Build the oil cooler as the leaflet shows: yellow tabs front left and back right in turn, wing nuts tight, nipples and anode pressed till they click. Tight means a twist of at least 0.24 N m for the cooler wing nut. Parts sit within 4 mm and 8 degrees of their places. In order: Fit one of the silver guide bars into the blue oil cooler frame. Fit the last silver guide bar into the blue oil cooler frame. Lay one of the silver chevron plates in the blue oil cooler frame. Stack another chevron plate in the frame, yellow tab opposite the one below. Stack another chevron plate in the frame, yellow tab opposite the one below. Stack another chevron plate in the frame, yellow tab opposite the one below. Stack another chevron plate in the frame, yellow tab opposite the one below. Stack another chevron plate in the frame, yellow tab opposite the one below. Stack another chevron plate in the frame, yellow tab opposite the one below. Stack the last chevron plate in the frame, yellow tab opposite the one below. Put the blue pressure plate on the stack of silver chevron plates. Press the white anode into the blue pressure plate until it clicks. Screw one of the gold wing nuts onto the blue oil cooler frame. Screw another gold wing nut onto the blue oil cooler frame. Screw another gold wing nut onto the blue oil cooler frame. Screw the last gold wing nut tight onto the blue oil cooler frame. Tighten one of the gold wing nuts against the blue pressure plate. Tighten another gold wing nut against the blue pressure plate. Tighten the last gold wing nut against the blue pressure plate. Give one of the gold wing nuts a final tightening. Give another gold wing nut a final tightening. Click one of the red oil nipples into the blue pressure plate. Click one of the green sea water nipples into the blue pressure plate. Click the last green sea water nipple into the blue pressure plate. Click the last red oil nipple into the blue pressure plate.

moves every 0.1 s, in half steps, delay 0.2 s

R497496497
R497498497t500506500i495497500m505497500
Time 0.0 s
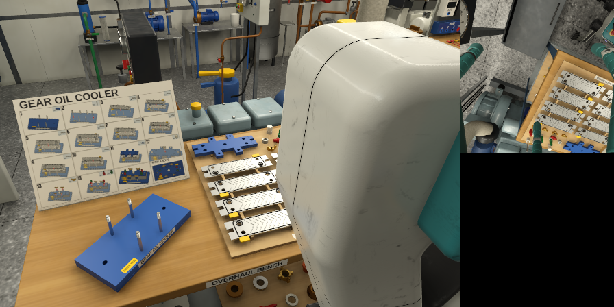C534 R644580422500600500402500481175t500404700i583548700m417548700e676524337

R497500497t500512500i490494500m510494500
Rt500512500i490494500m510494500
Rt500511500i491495500m509495500
Rt500511500i490495500m510495500
Rt500511500i491495500m509495500
Rt500511500i491495500m509495500
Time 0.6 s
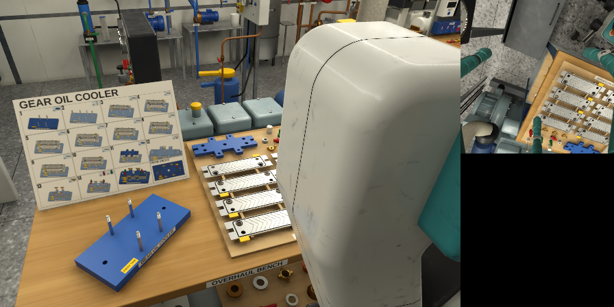C534 R644581422500600500402500481151t500418700i571541700m429541700e676524337

Rt500511500i491494500m509494500
Rt500511500i491494500m509494500
Rt500511500i490494500m510494500
R496494495t500511500i490495500m510495500
Rt500511500i490495500m510495500
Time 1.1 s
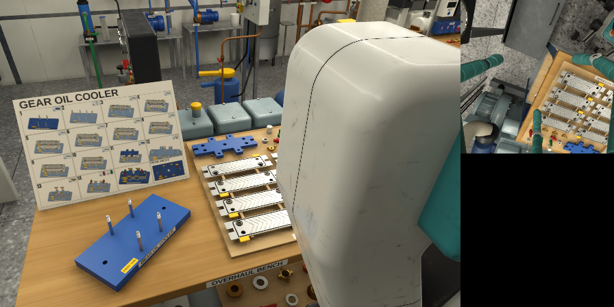C534 R644581422500600500402500481115t500437700i556532700m444532700e676524337

Rt500512500i490494500m510494500
Rt500512500i490494500m510494500
Rt500512500i490494500m510494500
Rt500512500i489494500m511494500
Rt500512500i489494500m511494500
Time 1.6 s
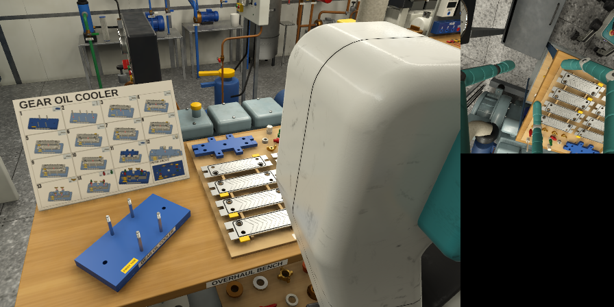C534 R644580421500600500402500481082t500454700i542524700m458524700e676523336

Rt500513500i489494500m511494500 B500500501
Rt500506500i489494500m511494500 B499499507
Rt500506500i495497500m505497500 B498498515
Ri495497500m505497500 B498496523
Rt500510498i490494497m510494497 B497495531
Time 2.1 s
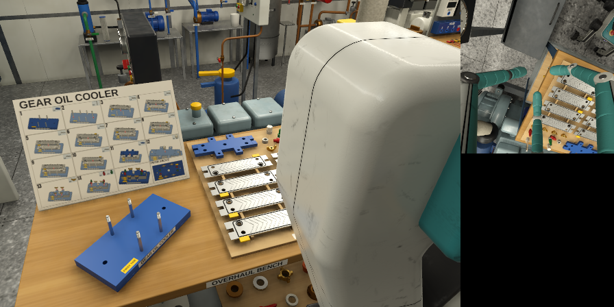C534 R643580422500600500402500480040t500475700i523514700m477514700e675523337

Rt500501500i498499500m502499500 B496494539
B495493546
Ri504502501m496502501 B495491553
B494490559
B494490565
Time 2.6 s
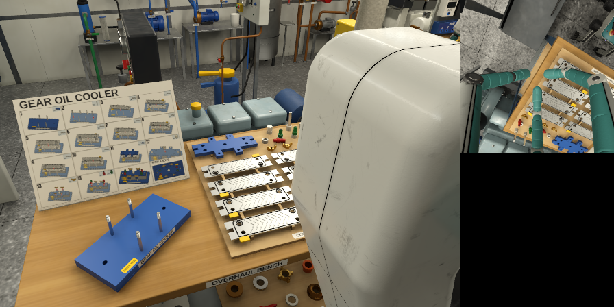C534 R629580433500600500405500468027t500480700i517510699m483510699e672524353

B494489570
B493488574
B492488578
B492488581
B493487583
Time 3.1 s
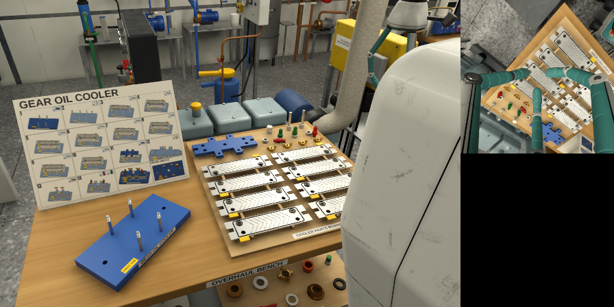C534 R601580448500600500415500448030t500479700i518511699m482511699e659524383

B493486584
B492486584
B492487583
B492487582
B492487580
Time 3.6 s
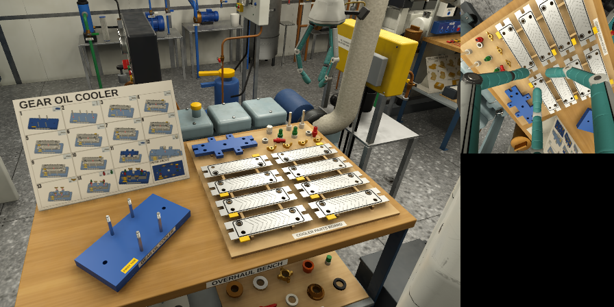C534 R558580459500600500434500425030t500479700i518511699m482511699e632524414

B493488577
B494489573
B494489568
B493490563
B494491557
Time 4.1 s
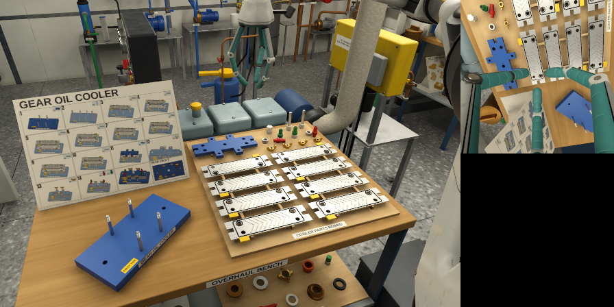C534 R512580455500600500462500408030t500479700i518511699m482511699e600524435

B495492551
B496493544
B496494536
B497496528
B498497520
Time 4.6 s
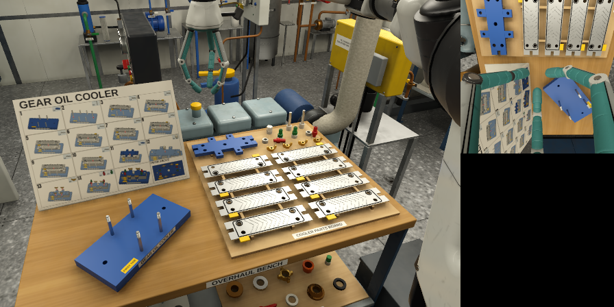C534 R484580445500600500482500402030t500479700i518511699m482511699e575524443

B499498512
hold
hold
hold
hold
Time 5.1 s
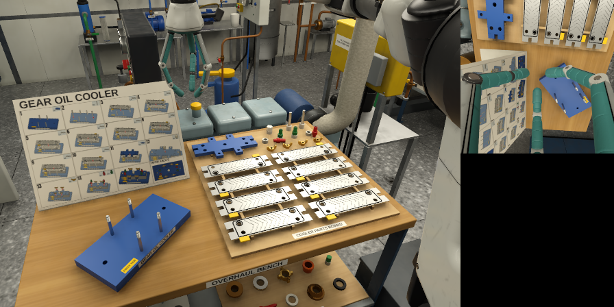C534 R476580441500600500488500401030t500479700i518511699m482511699e566524445

R515504508500502500500
R531510523
R553520542500506500500
R569528557500508500500
R585538572500510500500
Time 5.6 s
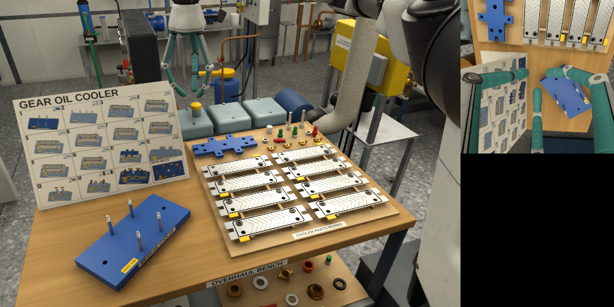C534 R478581443500600500487500401030t500479700i518511699m482511699e569522445

R597542583500512500500
R605544589501514502500
R608546592501516502500
R609548593501516502500e562466480
R609548593500516500500
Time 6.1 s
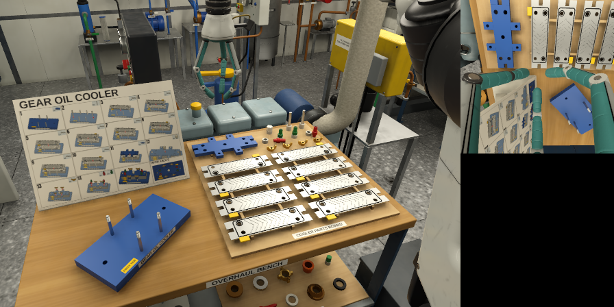C534 R496590459500600500479500402030t500479700i518511699m482511699e587513442

R609548593500518500500
R609546593502518499500
R608546592503518500500
R608546592503518500500
R608548592503518500500
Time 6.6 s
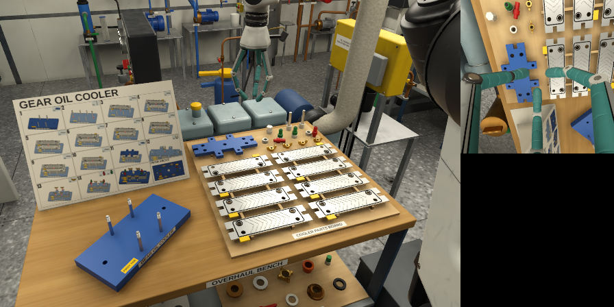C534 R520602481500600499467499406030t500479700i518511699m482511699e599506438

R609548593502516499500
R608548592502516499500
R606548593502516499500
R605546592503516500500
R602546589503514500500
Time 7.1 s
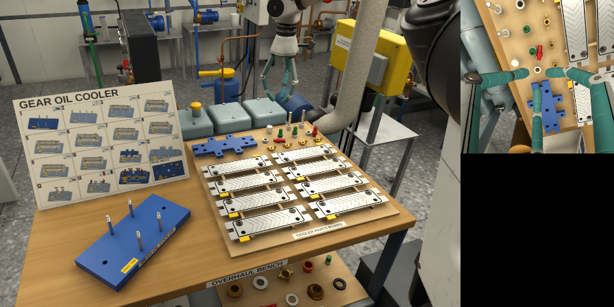C534 R544613502500600499454499411030t500479700i518511699m482511699e601505437

R593540578503512500500
R577536566502508499500
R554530546502506499500
R531526526
R515514508
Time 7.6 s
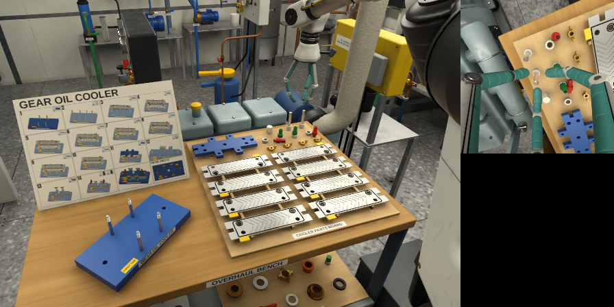C534 R566624522499600499445499416030t500479700i518511699m482511699e594513440

R506504498
hold
hold
R499510493
R499524493
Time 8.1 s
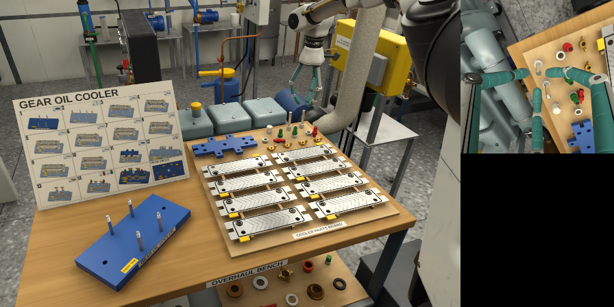C534 R570628526500600500444500417030t500479700i518511699m482511699e590517442

R499536490
R499540490
R501538492
R501532492
hold
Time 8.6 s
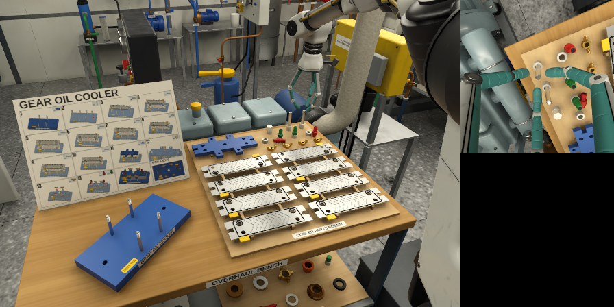C534 R570634526500600500444500417030t500479700i518511699m482511699e587519443

R501506492
hold
hold
hold
hold
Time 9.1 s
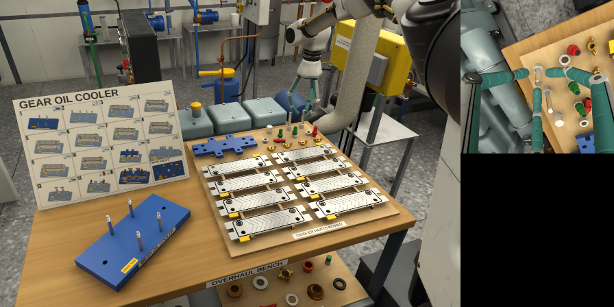C534 R570638526500600500444500417030t500479700i518511699m482511699e584522443

R501494489
R499494487
R499494487
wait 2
Rt500502500i499500500m501500500
Rt500506500i496498500m504498500
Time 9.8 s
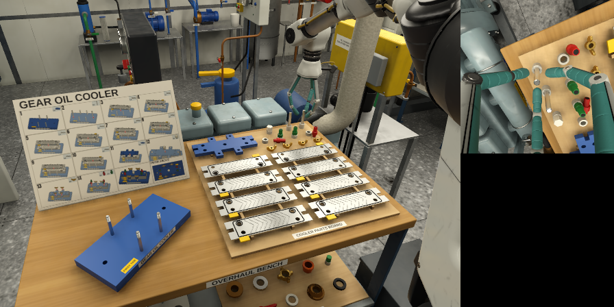C534 R570638526500600500444500417030t500479700i518511699m482511699e585521443

hold
Rt500506500i496498500m504498500
Rt500506500i496498500m504498500
Rt500506500i496498500m504498500
Rt500506500i496497500m504497500
Rt500506500i496497500m504497500
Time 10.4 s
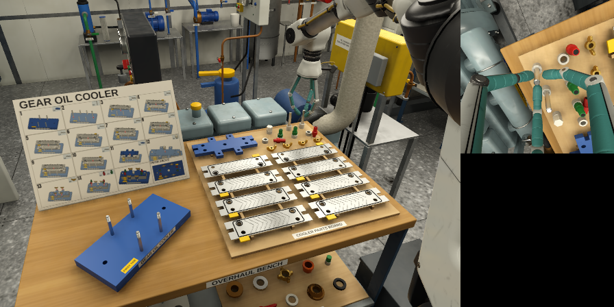C534 R570638526500600500444500417015t500489700i513508699m487508699e585521443

Rt500506500i496497500m504497500
Rt500502499i499499500m501500500
Rt500505497i494496497m506497497
R499496490t500507497i490495496m509494496
hold
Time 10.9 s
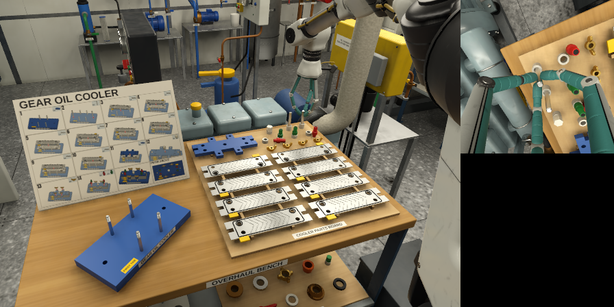C534 R570638526500600500444500417007t500494700i510506700m490506700e585521443

R501480492i491496497
R501462492
R499434490500504500500
R497410484500508500500
R480398465500514500500e552462483
R454398439500516500500
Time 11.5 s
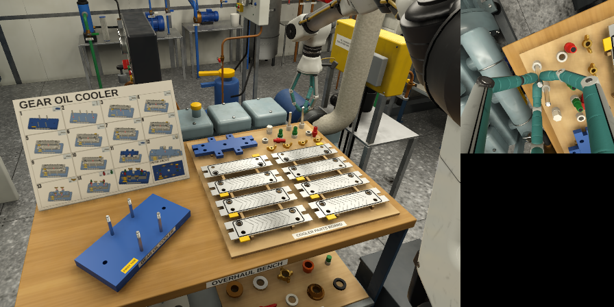C534 R569633525500600500444500417005t500495699i509505699m491505699e588518442

R428424412500520500500
R412456394500522500500m509496497
R400484383498524501500
R397494380498524501500
R396498381498526501500
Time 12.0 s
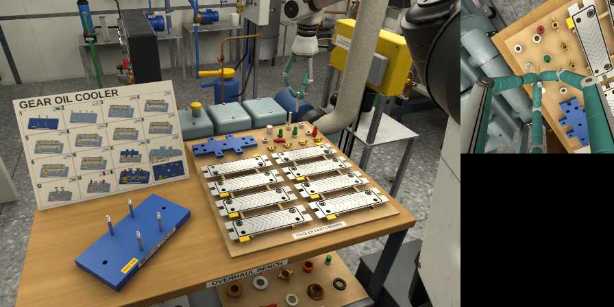C534 R558615512501600501434501425005t500495699i509505699m491505699e602506436

R398498382498526501500
R397498380498528501500e484508509
R397498380498528501500
R397496380498528501500
R398496382498530501500
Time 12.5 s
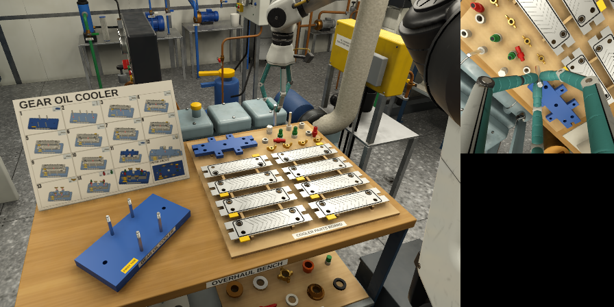C534 R535615486501600501420501440005t500495699i509505699m491506699e603501435

R397498380498530501500t500505498i490497496m510495496
R400498380498530501500
R400498380498530501500
R400498380498530501500
R398498382500530500500
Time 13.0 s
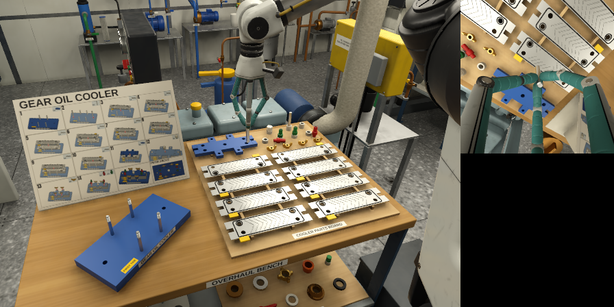C534 R512615459500600501409500459005t500495699i509506699m491506699e595505439

R398498382500530500500
R398498382498530501500
R398496382498530501500
R400496380498528501500
R400496380500528500500
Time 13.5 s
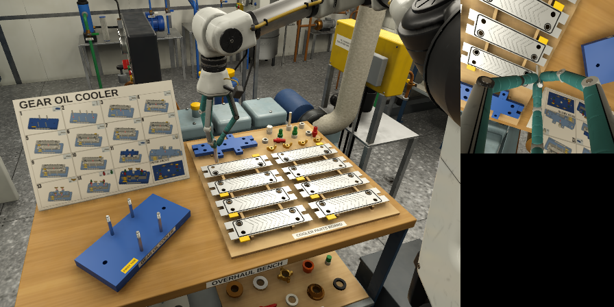C534 R489615433500600500402501481005t500495699i509506699m491506699e577519444

R400498380501528502500m510496496e379576484
R400498380500528500500e373568474
R400496380501526502500t500503499i494497498m508498497e373558465
R400496380500526500500m507498498
R400496380501526502500m508498497
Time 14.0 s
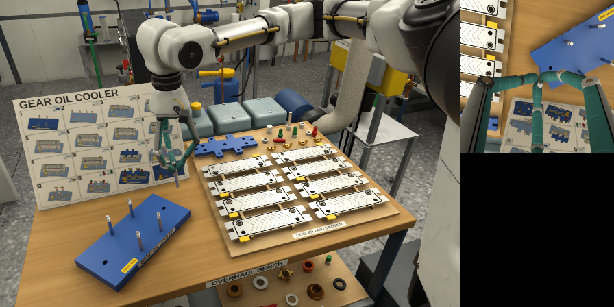C534 R466615407500600500400500503005t500495699i509506699m491506699e550538442

R400498380500524503500m508497497
R402506383500522503500
R405518386500522503500
R424542407500518500500
R447564434500514500500i492496497
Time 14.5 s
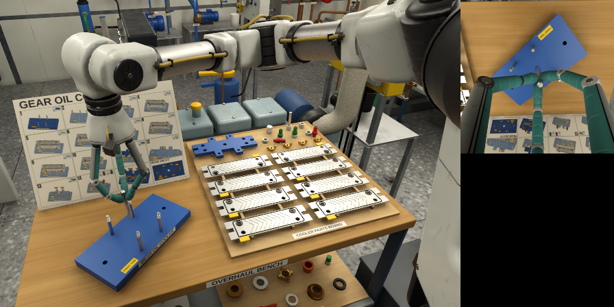C534 R443615381500600500403500522005t500495699i509506699m491506699e521550428

R474570464501510502500i491496497m509496497
R492562485t500504498i490496496m510496496
R500538494
R502518499
hold
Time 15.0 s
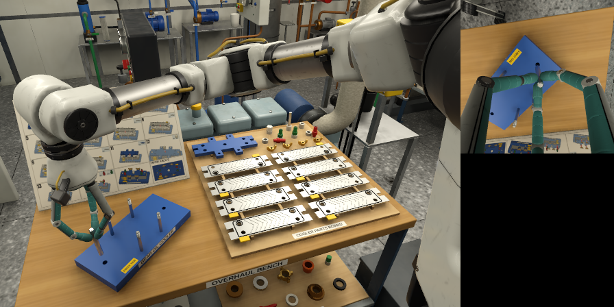C534 R431628367501600501406501533005t500495699i509506699m491506699e508558416

hold
hold
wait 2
R503498500
R504498502
hold
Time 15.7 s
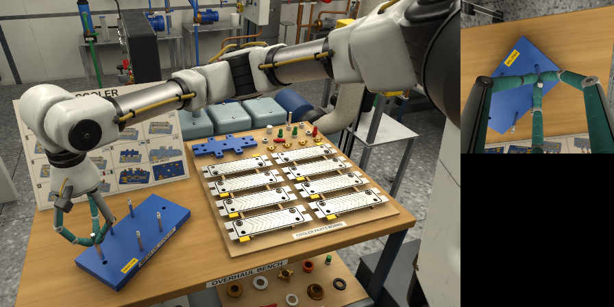C534 R431630367500600501406500533005t500495699i509506699m491506699e509560416

hold
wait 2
R502502499
R500506500
R500510500
R500510497
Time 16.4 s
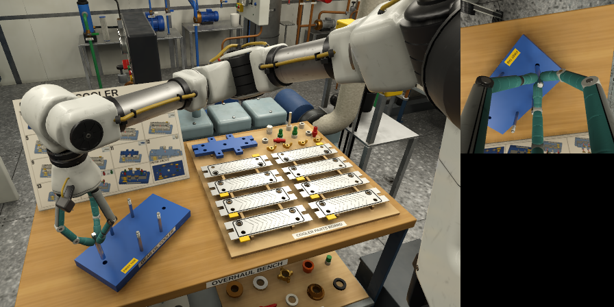C534 R431631368500600501406500533005t500495699i509506699m491506699e509560416

R500510497
R503510497e501498502
R502510499
R502508499
R502508499
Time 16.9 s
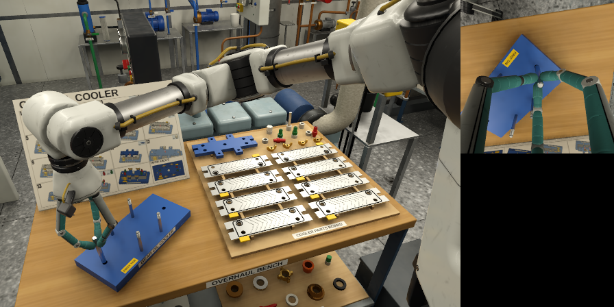C534 R431634368500600501406500533005t500495699i509506699m491506699e509560416

R503508497
R503508497
R503508497
R503508497
R503508497
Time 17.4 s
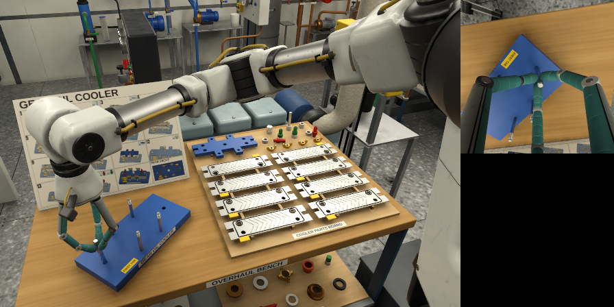C534 R431636368500600501406500533005t500495699i509506699m491506699e509561416

R502508499
R502508499t500503499i492497497m509497497
Ri493497498m507498498
Ri492497497m508498497
R499502498t500505499i491496497m510497497
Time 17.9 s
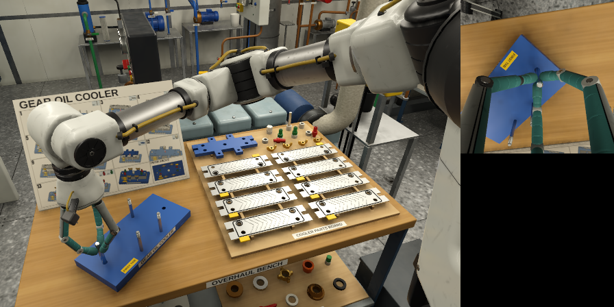C534 R431638368500600501406500533005t500494699i509506699m491505699e510562415

hold
R502498499
R502498499
Ri490496496
hold
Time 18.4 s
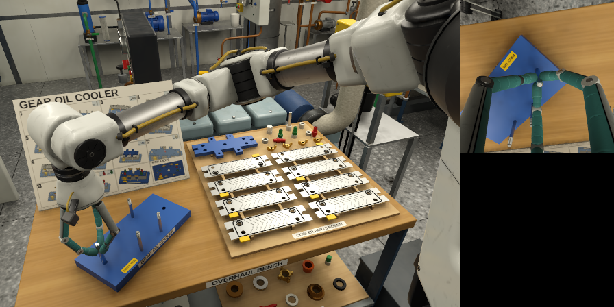C534 R431638368500600501406500533005t500494699i509505699m491505699e510562415

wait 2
R499496498i491497497m509498497
R499492498t500502499i496499499m504499499
R500476500t500499500i501500500m499500500
R504458502500498500500i501501500m499501500
R516436515500494500500t500499500i501501500m499501500
R535432536500488500500t500499500i501501500m498502500
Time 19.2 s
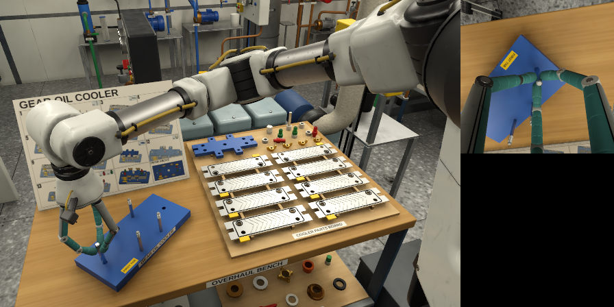C534 R431638368500600501406500533007t500493700i510505699m490505699e509562415

R560446568500484500500t500492500i505503500m495503500
R582466596500478500500t500487500i510506500m490506500
R596486612499474498500i507504500m493504500
R600494617499472498500i503502500
R602498616500472497500
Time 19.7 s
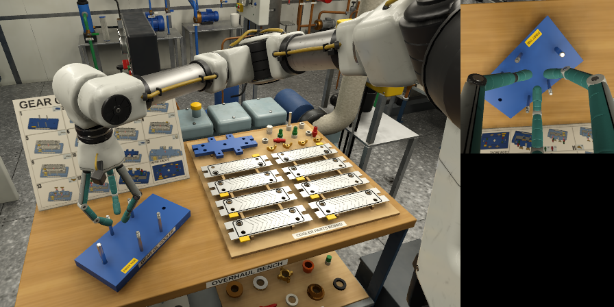C534 R440626379499600501403499524021t500484700i516509699m485509699e519555426

R600498617502470499500
R599496615502468499500
R600496617500468500500
R602496616499466498500
R600496617500466500500
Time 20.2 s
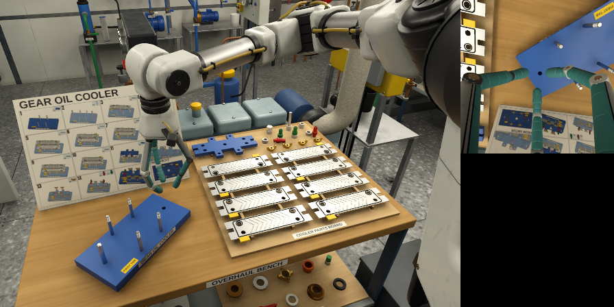C534 R464626408500600501400500498031t500479700i519511699m481511699e547543440

R599496615500466500500
R599496618502466499500
R599496618502464499500
R600496617500464500500e576436492
R600498617500464500500e569438487
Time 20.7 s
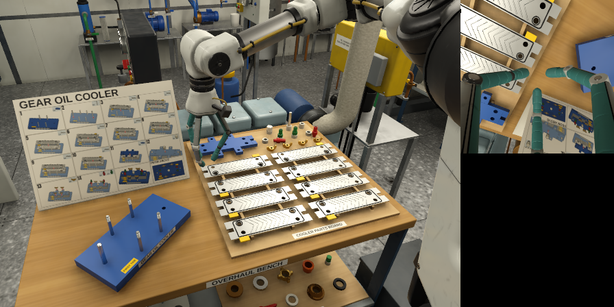C534 R486625435500600500404500472031t500479700i519511699m481511699e571525445

R600496617500466500500e562448485
R602498618502464499500
R599496618502464499500
R600496617500466500500
R600496617500466500500
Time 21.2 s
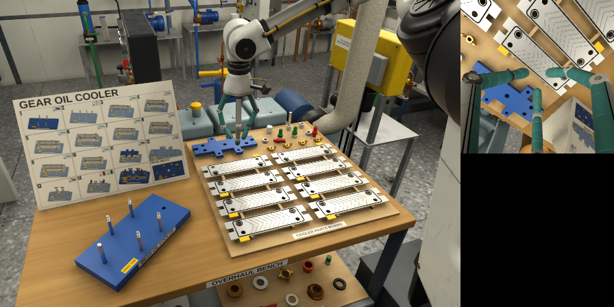C534 R508626463500600500415500447031t500479700i519511699m481511699e587511442

R600496617502468499500
R600496617503468500500
R599498615503468500500
R600496617502470499500
R598496617502470499500
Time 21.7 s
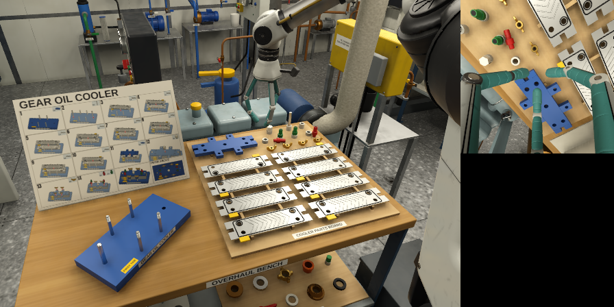C534 R528625487500600499430500429031t500479700i519511699m481511699e593505440

R595496614502472499500
R586498600500476500500
R574498584502482499500
R552506559502488499500
R530510535503492500500
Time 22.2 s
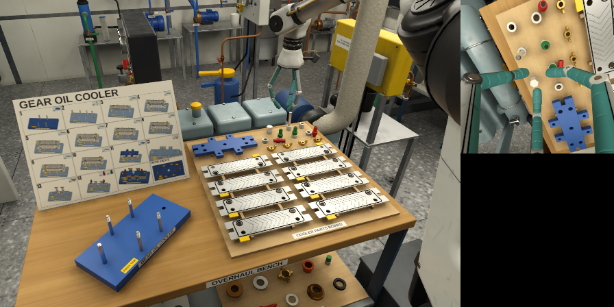C534 R552626515500600499448499415031t500479700i519511699m481511699e592510441

R515510514
hold
hold
hold
hold
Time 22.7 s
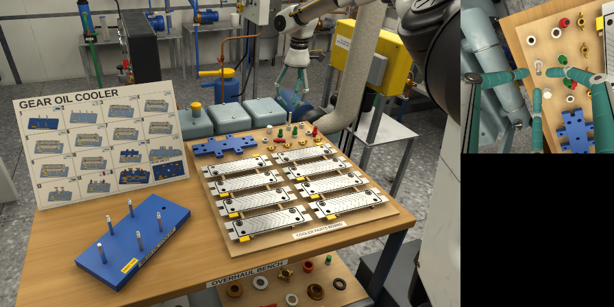C534 R557628522500600500452500412031t500479700i519511699m481511699e588514442

hold
R500510494
R501522492
R499536490
R499540493
R499538493
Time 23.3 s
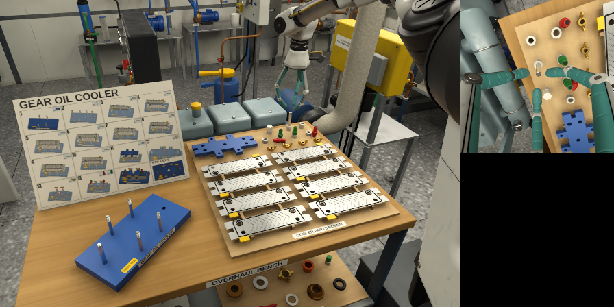C534 R557630522500600500452500412031t500479700i519511699m481511699e587515443

R500532494
R500518494
hold
hold
hold
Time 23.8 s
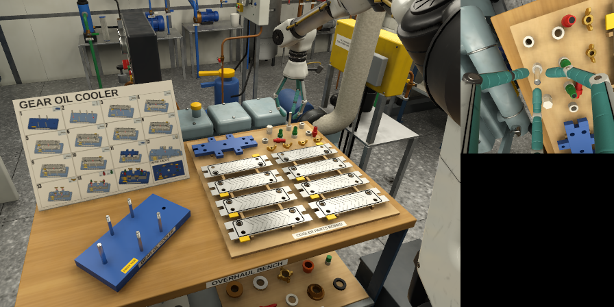C534 R557638521500600500452500412031t500479700i519511699m481511699e583519443

Rt500506499i496498500m503498500
hold
Rt500505500i496498500m503498500
Rt500504500i496497500m503498500
Rt500504500m503498500
Rt500505500i496497500m503498500
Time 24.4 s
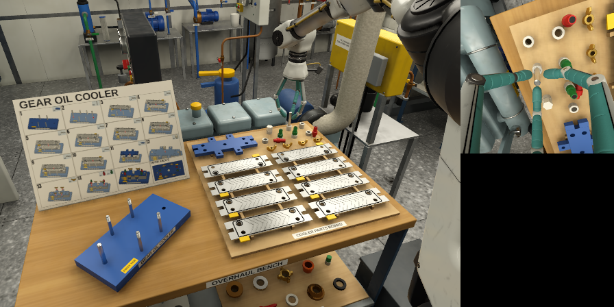C534 R557638521500600500452500412022t500484699i515509699m484509699e583519443

Rt500504500i496498500m503498500
Rt500504500i496498500m503498500
Rt500504500i496498500m503498500
Rt500504500i496498500m503498500
Rt500501499i498499499m502499499
